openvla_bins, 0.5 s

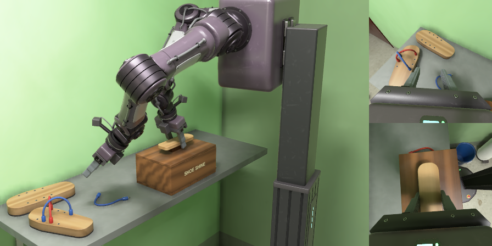R -27 74 1681, 24 79 56, 77 20 -61, 49. L -297 147 1430, -65 66 38, 24 -30 92, 53. Base. Camera 729, 0 -95 -31

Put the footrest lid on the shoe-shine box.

128 129 128 128 128 128 141 128 128 128 128 128 128 124 128 128 128
